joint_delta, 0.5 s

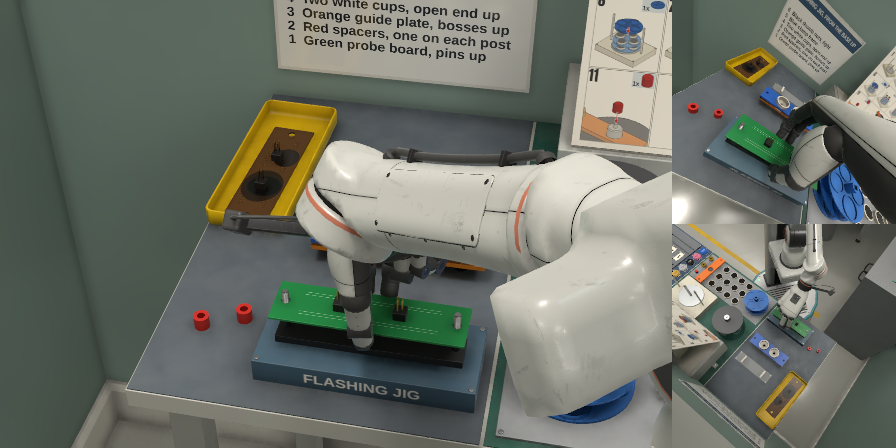R joints 11 -8 128 -56 45 63, 513 -174 80, 2 -2 -100, 56 -83 3, 53, tips 22 29 177, 34 103 178, 9 103 178, -14 61 79, -31 59 72. Torso joints 366. Base. Camera -105 412 892, 58 -51 -63, -68 -74 -3

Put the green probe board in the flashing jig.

R498506500495497511485t502517497i498492498m500492498r500500500l501500500 B500500500
